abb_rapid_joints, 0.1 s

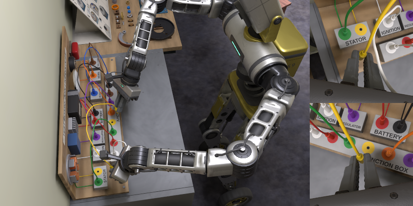R joints 99 18 -107 86 77 -52 54, 564 4 115, 45 26 -85, 40 -92 -7, 10. L joints 94 45 -102 69 109 -53 -17, 624 254 117, 39 -35 -85, -58 -81 7, 10. Torso joints 466. Base. Camera 600 775 1174, -14 -58 -81, -97 24 -1
T_ROB_R: MoveAbsJ [99.1,18.3,-107.4,86.3,77.2,-51.9,53.6], vmax, fine, tool0;
T_ROB_R: g_MoveTo 9.6;
T_ROB_L: MoveAbsJ [94.0,45.3,-102.2,68.9,108.6,-53.0,-16.6], vmax, fine, tool0;
T_ROB_L: g_MoveTo 9.8;
Set_torso [465.7];
Set_base [0.0,0.0,0.0];

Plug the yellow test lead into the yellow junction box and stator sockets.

T_ROB_R: MoveAbsJ [98.0,17.4,-110.1,85.3,70.9,-47.9,58.3], vmax, fine, tool0;
T_ROB_R: g_MoveTo 0.0;
T_ROB_L: MoveAbsJ [90.7,40.5,-101.3,63.5,108.5,-47.2,-17.5], vmax, fine, tool0;
T_ROB_L: g_MoveTo 0.0;
